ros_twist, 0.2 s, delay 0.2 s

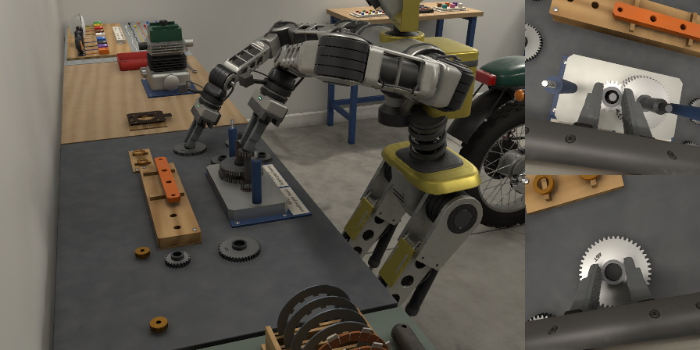R 512 -327 27, 50 1 -86, 1 -100 -1, 30. L 425 33 150, 50 2 -87, 3 -100 0, 25. Base. Camera 710 1248 648, -23 -88 -42, -97 26 -1

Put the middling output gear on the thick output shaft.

right_twist: {linear: {x: 0.000, y: 0.000, z: 0.000}, angular: {x: 0.00, y: 0.00, z: 0.00}}
right_gripper: {position: 0.000}
left_twist: {linear: {x: 0.000, y: 0.000, z: -0.107}, angular: {x: 0.00, y: 0.00, z: 0.00}}
left_gripper: {position: 0.000}
cmd_vel: {linear: {x: 0.000, y: 0.000}, angular: {z: 0.00}}
